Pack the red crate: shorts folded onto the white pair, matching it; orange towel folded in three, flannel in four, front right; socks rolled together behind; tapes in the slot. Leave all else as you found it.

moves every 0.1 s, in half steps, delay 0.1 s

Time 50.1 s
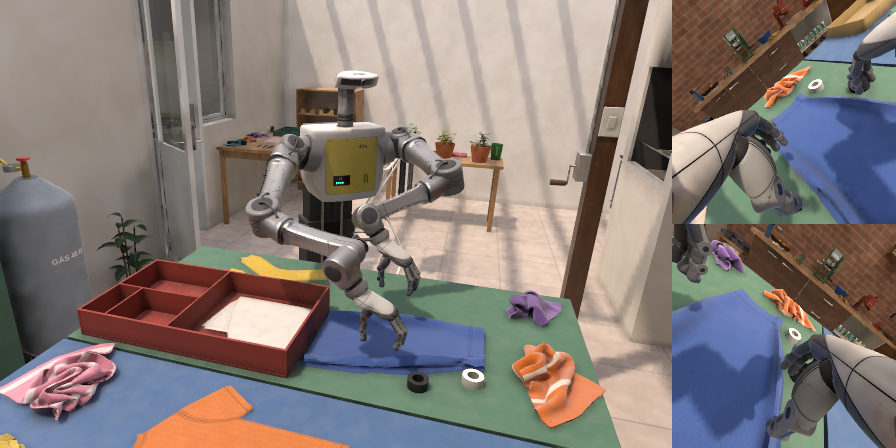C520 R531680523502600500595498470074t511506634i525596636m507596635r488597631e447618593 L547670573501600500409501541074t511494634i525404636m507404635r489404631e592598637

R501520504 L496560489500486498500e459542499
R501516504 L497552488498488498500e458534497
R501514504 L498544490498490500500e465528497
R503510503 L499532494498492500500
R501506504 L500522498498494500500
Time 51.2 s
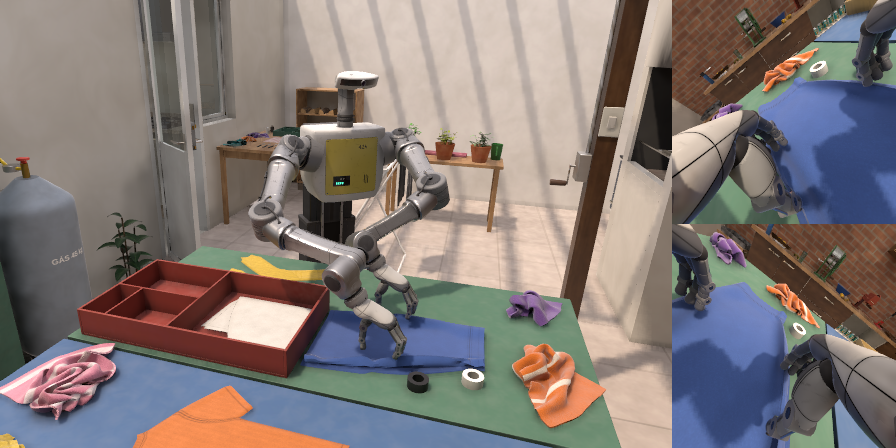C520 R531686523502600500595498470074t511506634i525596636m507596635r488597631e449621594 L546686570501600499405501530074t511494634i525404636m507404635r489404631e582607637

R503500503 L500500502
R503502505 L500502502
R501506506 L500506500
R501510506 L500510498
R501512506 L499514496
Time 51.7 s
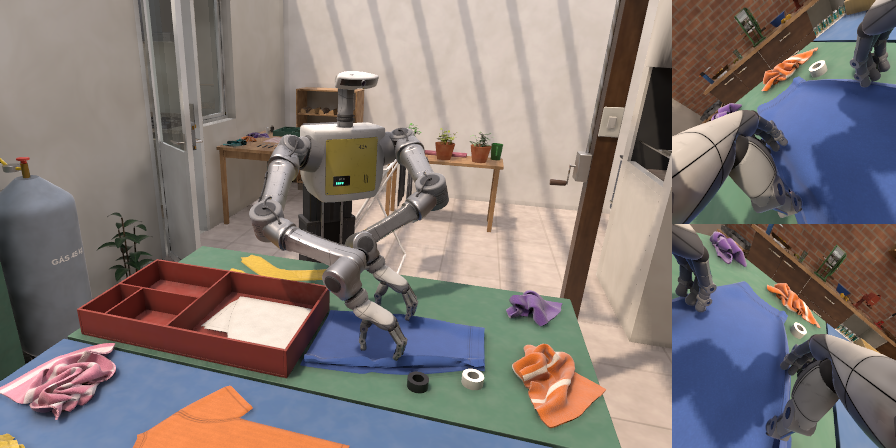C520 R532687523502600500595498470074t511506634i525596636m507596635r488597631e449622594 L546687569501600499405502530074t511494634i525404636m507404635r489404631e581609637

R501512506 L499514496
R501512506498500502500 L498512498
R501512506 L500510498
R501508506 L500508500500498500500
R501504506 L500506500
